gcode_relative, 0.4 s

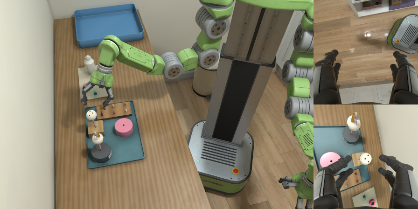R 456 -600 203, 46 -20 -86, 30 -88 36, 65, tips 18 -41 147, 18 40 147, -18 40 147, -18 -41 147. L 561 258 41, 3 -4 -100, -94 -34 -1, 126, tips 18 74 147, 18 -74 147, -18 -74 147, -18 74 147. Base. Camera 1130 -122 1106, -62 -19 -76, -29 96 0

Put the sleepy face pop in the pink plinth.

T1 G91 G1 X1.7 Y-6.3 Z-2.6 A-0.6 B0.5 C-1.2 S65.0
